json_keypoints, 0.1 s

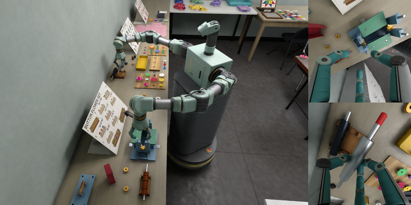R 467 -614 110, 0 1 -100, -87 50 0, 16, tips 0 -34 146, 5 5 146, -5 5 146. L 632 261 237, 0 -2 -100, -49 -87 2, 62, tips 0 39 146, 34 -19 147, -34 -20 147. Base. Camera 825 818 1056, -31 -64 -70, -90 43 0
{"right": {"points": [466.9, -615.0, 230.0, 482.6, -623.2, 110.0, 451.1, -605.2, 110.1], "thumb": [0.0, -34.3, 146.1], "index": [5.2, 4.9, 145.7], "middle": [-5.1, 4.9, 145.6]}, "left": {"points": [632.1, 263.6, 356.9, 612.3, 225.3, 237.7, 652.2, 296.9, 236.2], "thumb": [0.0, 39.1, 146.4], "index": [33.5, -19.2, 146.7], "middle": [-34.0, -19.5, 146.9]}, "base": [0.0, 0.0, 0.000]}

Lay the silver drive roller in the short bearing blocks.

{"right": {"points": [469.3, -610.9, 233.6, 488.3, -621.4, 113.6, 450.5, -600.0, 113.6], "thumb": [0.0, -6.5, 134.6], "index": [-23.3, -13.8, 118.9], "middle": [23.3, -13.8, 118.9]}, "left": {"points": [634.1, 267.7, 354.6, 614.0, 229.2, 235.4, 654.0, 301.0, 233.9], "thumb": [0.0, 38.9, 147.2], "index": [33.3, -19.4, 146.7], "middle": [-34.2, -19.5, 146.9]}, "base": [13.6, 25.8, 0.002]}
